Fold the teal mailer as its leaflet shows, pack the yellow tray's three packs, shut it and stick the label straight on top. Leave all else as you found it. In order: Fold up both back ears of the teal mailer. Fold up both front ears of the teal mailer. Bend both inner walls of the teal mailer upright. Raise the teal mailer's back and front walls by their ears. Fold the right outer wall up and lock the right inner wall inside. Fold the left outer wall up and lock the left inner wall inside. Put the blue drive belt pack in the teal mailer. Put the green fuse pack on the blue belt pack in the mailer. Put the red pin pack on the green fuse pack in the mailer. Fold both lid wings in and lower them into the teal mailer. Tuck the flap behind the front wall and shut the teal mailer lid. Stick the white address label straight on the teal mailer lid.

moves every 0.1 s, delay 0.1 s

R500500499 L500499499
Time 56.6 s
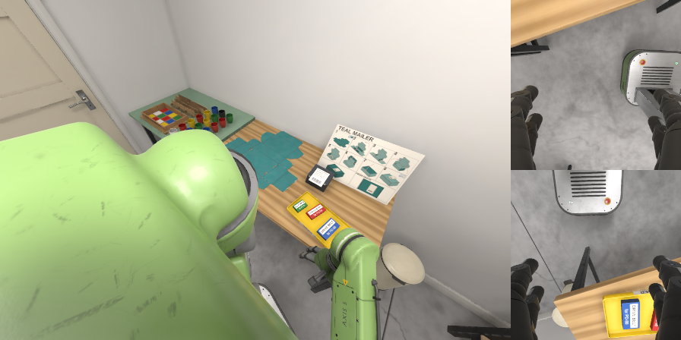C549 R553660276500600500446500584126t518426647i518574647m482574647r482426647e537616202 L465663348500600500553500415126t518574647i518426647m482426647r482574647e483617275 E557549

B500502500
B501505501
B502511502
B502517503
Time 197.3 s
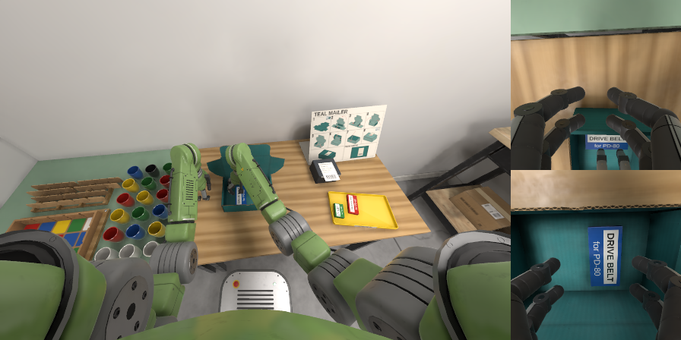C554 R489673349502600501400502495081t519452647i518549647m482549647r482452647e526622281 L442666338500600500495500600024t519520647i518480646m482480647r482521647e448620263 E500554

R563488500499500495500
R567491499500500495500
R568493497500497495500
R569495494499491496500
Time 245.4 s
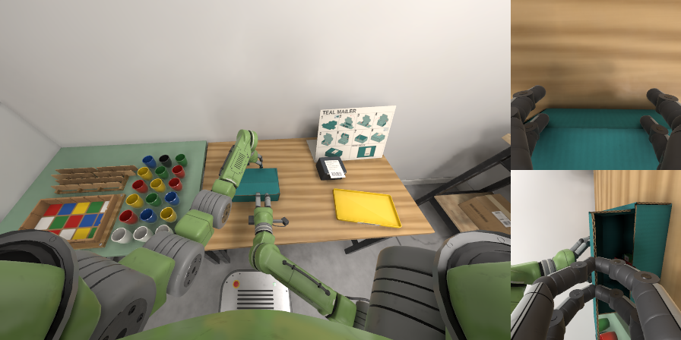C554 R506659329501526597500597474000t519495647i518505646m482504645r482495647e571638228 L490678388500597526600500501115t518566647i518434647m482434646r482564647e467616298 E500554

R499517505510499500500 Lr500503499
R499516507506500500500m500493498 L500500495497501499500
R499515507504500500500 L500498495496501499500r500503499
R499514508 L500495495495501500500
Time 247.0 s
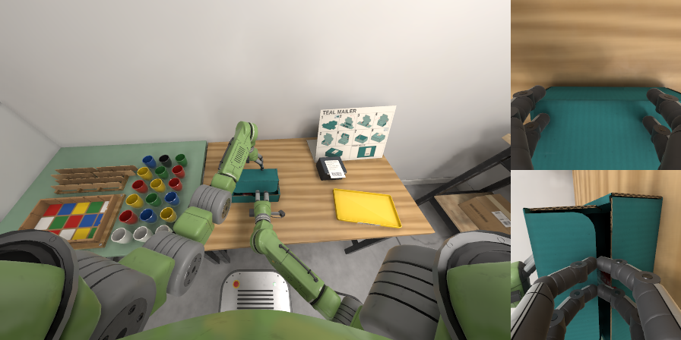C554 R506674340500541591500591459000t519495647i518507647m482507647r482495647e561640229 L491672380501599511600499501116t518566647i518434647m482435647r482567646e467611300 E500554

Rt500507496i500488494m500489495r500510495
Rt500512493i500482490m500482490r500517490 L500500498r500496501
R500499500497500499500t500507496i500488494m500488494r500510494 L499497495
R501499501493499499500t500496499i500501498m500500498r500497498 L499495491500500500500
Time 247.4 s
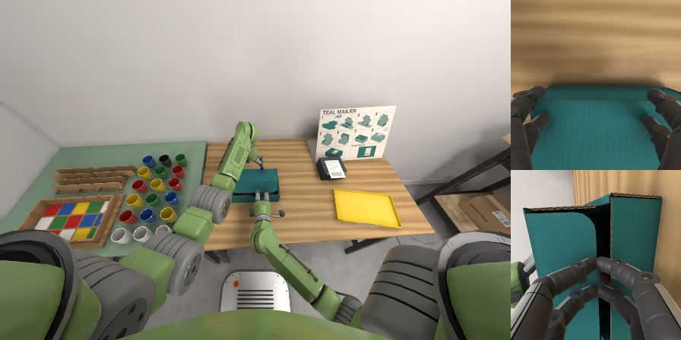C554 R506674340500541591500591459000t519496646i518506646m482507646r482496646e561640229 L490672380501599511600499501116t518566647i518434647m482435646r482566646e467611300 E500554

R501498502489499500500t500489501i500508500m500508500r500489501 L499491487500499500500
R501497502486499500500t500489501i500509500m500509500r500489501 L499489484
R501497501484499499500t500489502m500508501r500490502 L500489483500499501500m500500501r500498500
R500498500483499499500t500492502r500492502 L500491483
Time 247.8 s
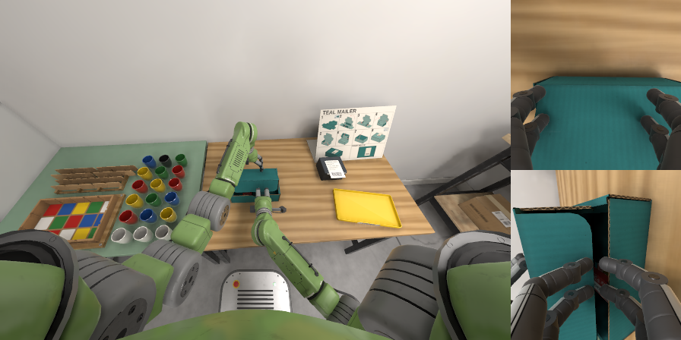C554 R506674341499556583501583444009t518489645i518513646m482513646r482488646e558640230 L490668375501599511600499502116t518566647i518434647m482435646r482564647e466613295 E500554

R499499499484500500500t500493501r500494501 L500494485
R499501499487500500500t500494501r500495501 L500497487
R499503498490500500500t500495501 L500502490r500499500
R500505497493500500500t500497501i500499500m500499500r500499500 L500505493r500501500
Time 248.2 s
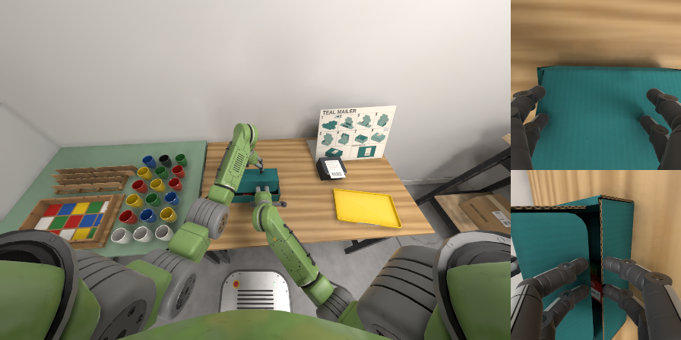C554 R506675340498572569501569428016t518483646i518516646m482516646r482484646e553639234 L490665370500599512600500503115t518566647i518434647m482434647r482564647e465615291 E500554

R500506497495500500500t500504499i500493498m500493498r500507498 L500506494
R500505497496500499500t500510497i500486495m500486495r500515495 L500506495m500501500
R500504496496500499500t500512495i500481492m500482492r500519492 L501506495
R500504496497500500500t500508497i500489495m500489495r500511495 L501506496
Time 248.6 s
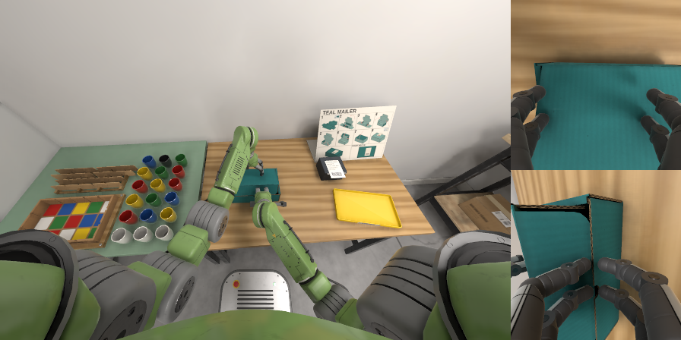C554 R506677338499577564502564423002t518489644i518507644m482508644r482492644e552639236 L490667368500599511600500503115t518566647i518434647m482434647r482564647e465616289 E500554

R500503497498500500500t500493503i500511504m500510504r500490504 L500506496
R500501497m500510504r500490504 L500504497r500501500
Ri500511504
hold
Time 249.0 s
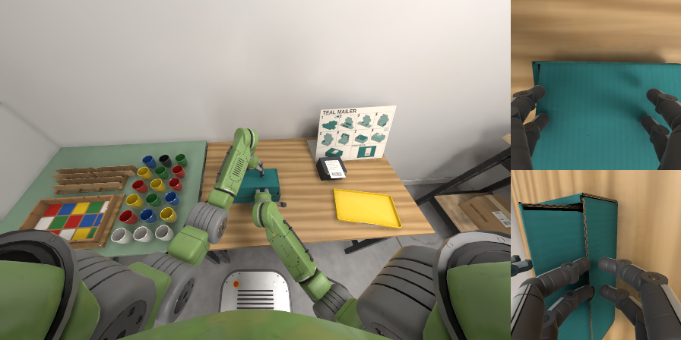C554 R506678337499579561502561421011t518486646i518513646m482513646r482487646e552639236 L490669367500599511600500503115t518566647i518434647m482434647r482565647e465617288 E500554

Lm500501500
Rr500497500
Rr500497501 Lr500501501
R500499498r500496501 L500502498
R501498496499500500500 L500503497500500500500
R503496493498500500500 L501504497r500502500
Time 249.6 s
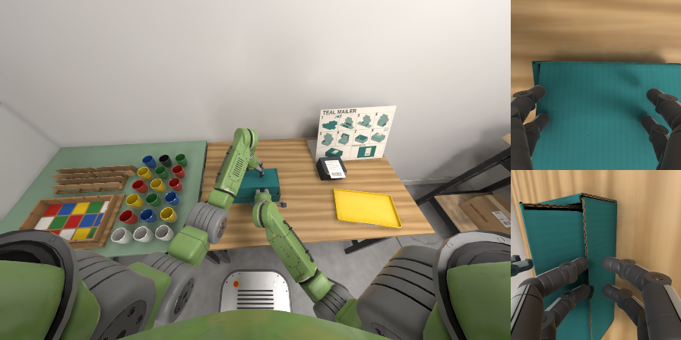C554 R506678337499579561502561421015t518484646i518515647m482516647r482484647e552639236 L490669367500599511600499503115t518566647i518434647m482435646r482565647e465617288 E500554

R505495492497501500500r500500499 L501504497
R512493491499502500500r500501500 L501505496r500501499
R520491492501503500500 L500506495r500501499
R526489492501504500500r500501500 L500507495
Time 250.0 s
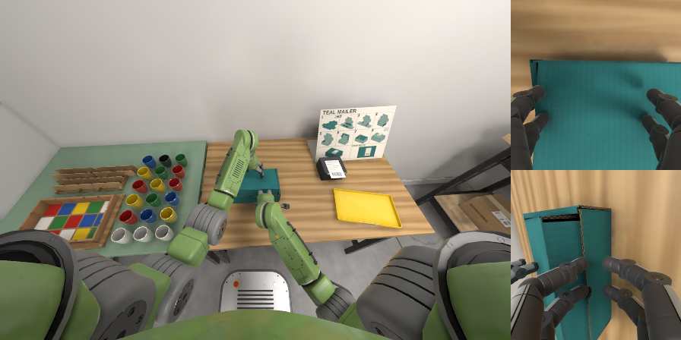C554 R510676333500580560501560420015t518484646i518516647m482516647r482483647e553639234 L490670366500599511600499503115t518566647i518434647m482434646r482566647e465618287 E500554

R528488492502505500500 L500507496
R532489494504507499500 L500508496
R536489498507509499500 L500508497m500502501
R542489502510512498500 L500509497r500499500
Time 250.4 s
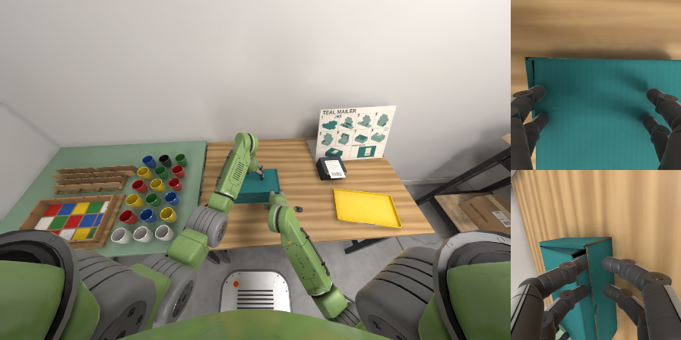C554 R523671331505578563494563423015t518484646i518516647m482516647r482484647e556637227 L490673365500599511600500503115t518566647i518434647m482434646r482567646e465619286 E500554

R546489505512514497500 L500508497
R545490506517514496500 L500509498
R542491506521512495500 L500509498r500499500
R537494506522510493500 L500507498
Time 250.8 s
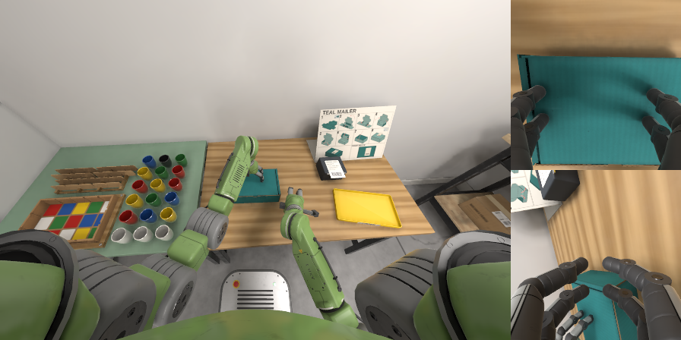C554 R542666334520563575484578439015t518484646i518516647m482516647r482484647e558635217 L490676365500599511600500503115t518566647i518434647m482434647r482566646e464621286 E500554

R530496505521507493500 L500506498r500499500
R517498503514504495500 L499505498500499499500
R506499501507502498500 L499502498
L499499498r500499501
